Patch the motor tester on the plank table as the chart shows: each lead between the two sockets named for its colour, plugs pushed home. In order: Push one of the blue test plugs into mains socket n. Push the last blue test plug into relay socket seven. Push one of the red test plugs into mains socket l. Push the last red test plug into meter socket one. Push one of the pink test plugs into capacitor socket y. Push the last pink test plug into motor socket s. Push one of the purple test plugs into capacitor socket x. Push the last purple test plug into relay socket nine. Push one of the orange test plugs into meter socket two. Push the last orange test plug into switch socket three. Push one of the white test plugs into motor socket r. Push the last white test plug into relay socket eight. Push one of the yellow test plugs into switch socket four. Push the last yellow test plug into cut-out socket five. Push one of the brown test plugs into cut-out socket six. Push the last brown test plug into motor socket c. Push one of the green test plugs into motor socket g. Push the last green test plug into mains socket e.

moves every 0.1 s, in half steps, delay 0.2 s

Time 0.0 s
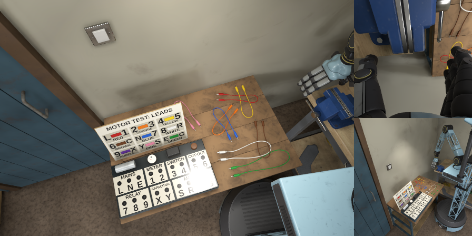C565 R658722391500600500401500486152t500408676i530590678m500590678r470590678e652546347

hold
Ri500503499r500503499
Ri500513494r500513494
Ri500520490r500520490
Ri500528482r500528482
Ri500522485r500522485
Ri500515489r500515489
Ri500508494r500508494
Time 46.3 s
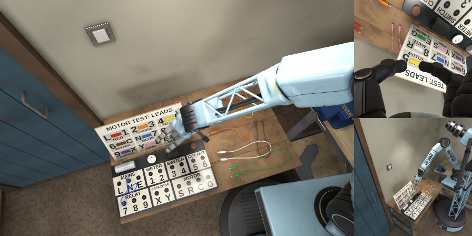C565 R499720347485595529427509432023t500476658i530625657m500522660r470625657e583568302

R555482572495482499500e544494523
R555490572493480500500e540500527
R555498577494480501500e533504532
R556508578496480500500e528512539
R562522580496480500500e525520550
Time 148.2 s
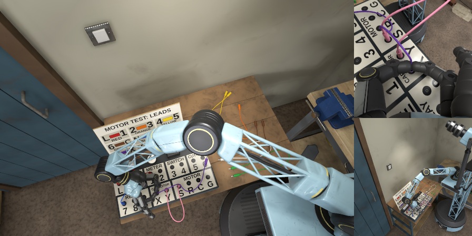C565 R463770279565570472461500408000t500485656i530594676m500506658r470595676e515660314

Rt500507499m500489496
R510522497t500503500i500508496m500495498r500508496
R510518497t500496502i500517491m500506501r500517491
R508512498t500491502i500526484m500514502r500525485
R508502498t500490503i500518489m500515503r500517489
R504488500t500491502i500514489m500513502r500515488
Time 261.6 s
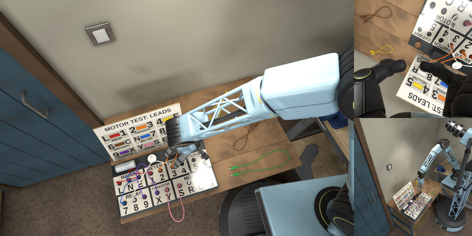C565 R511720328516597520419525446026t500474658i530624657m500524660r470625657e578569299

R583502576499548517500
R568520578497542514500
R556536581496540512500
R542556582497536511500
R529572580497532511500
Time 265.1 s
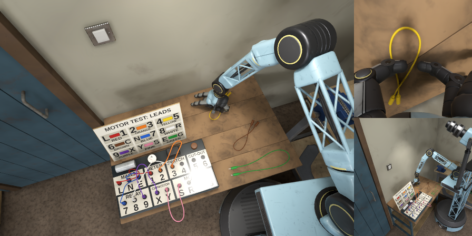C565 R540792401493600503408493538018t500477657i530624657m500518660r470625657e583621361

Rt500503501m500495500
Rt500503501m500495500
R497508499t500504501m500495500
Rm500495500
Rt500504502m500495500
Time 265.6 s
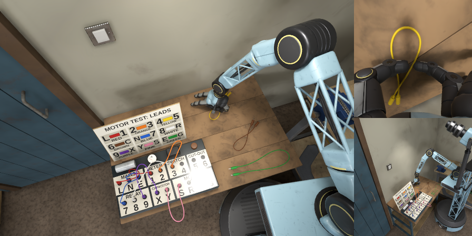C565 R540792401493600503408493538008t500480657i530624657m500511660r470625657e583621361

Rm500495500
Rt500504501
Rt500504501
Rt500504501
Rt500502500i500499501m500495498r500499500
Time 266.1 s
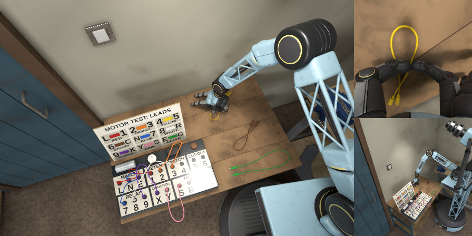C565 R540792401493600503408493538000t500484657i530624657m500505660r470625657e583621361

Rt500506497i500497503m500487492r500496503
Rt500511494i500494505m500480487r500493506
Rt500512493i500492506m500479485r500492506
Ri500492506r500492506
Ri500492506r500492506
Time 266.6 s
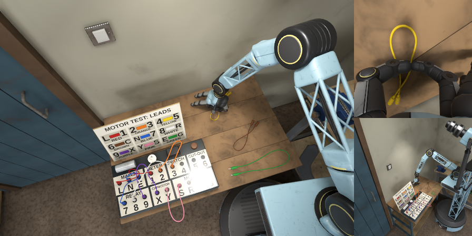C565 R540792401493600503408492538000t500485657i530622659m500504660r470621659e584621361

Rt500512494i500492505r500492505
Ri500492505r500492505
Ri500492505r500492505
Ri500493504r500492505
Ri500493504r500492505
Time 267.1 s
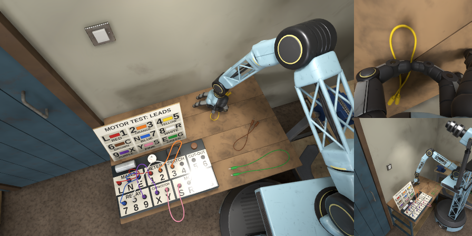C565 R540792401493600503408492538000t500485657i530610668m500504660r470609668e584621361

Ri500493504r500492505
Rm500479485r500491504
Ri500494503r500492504
R502504499i500494504
R502498499i500494503r500492504
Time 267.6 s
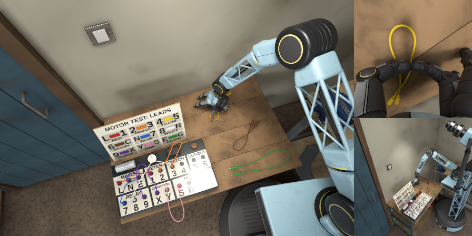C565 R540792401492600504408491538000t500485657i530603671m500504661r470604672e584620361

R501484497i500494503
R501470497t500513493i500493503
R500460500
R501458502m500478484
R503474501
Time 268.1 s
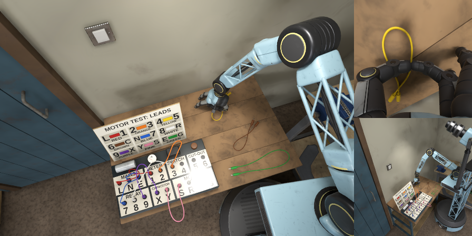C565 R540789401492600503408491538000t500486657i530597675m500504661r470596676e585618360

hold
hold
R500500500
hold
hold
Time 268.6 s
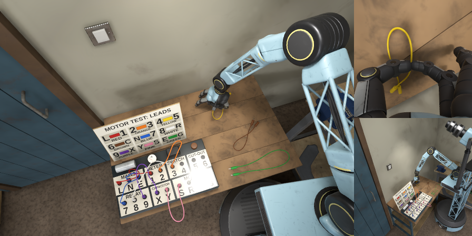C565 R540783401492600503408492538000t500486658i530595676m500504662r470595676e587614358

R492490491
R481476481
R467470468
R455474457
R450490448
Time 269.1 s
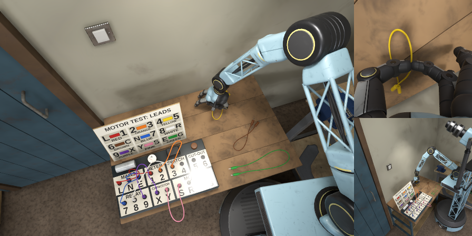C565 R538781399492600503408492538000t500486658i530595676m500504662r470595676e586611357

R449506446
R453522453
R459532459
R469540467
R476544475
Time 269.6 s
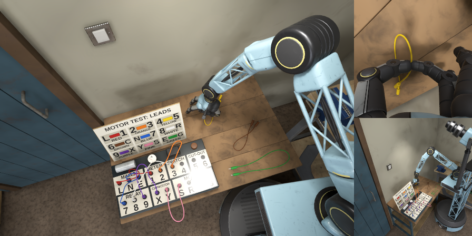C565 R525780387493600503408492538000t500486658i530595676m500504662r470595676e574609349

R483538482
R487526487m500479484
R495512491t500507495i500508497m500488489r500508496
Rt500497499i500516491m500505496r500517491
R500500500t500489500i500522487m500518498r500522487
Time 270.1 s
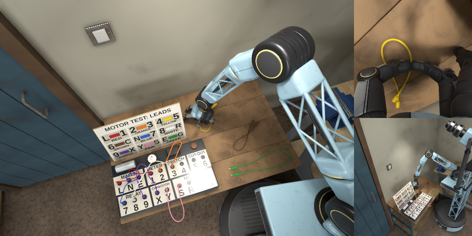C565 R519790380493600503408492538000t500486658i530595676m500504662r470595676e564616349

Rt500487501i500520487m500519499r500522485
Ri500514490r500515489
Rt500495501i500509493m500507501r500509492
hold
Ri500505496
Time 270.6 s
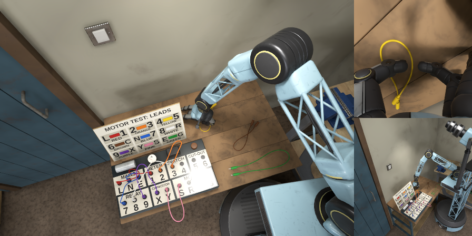C565 R519790380493600503408492538023t500476658i530621661m500522659r470621660e564616348

Ri500502498r500503497
R500498500i500501499r500503497
R500492500i500502498r500503497
R502484499
R502468499r500503497
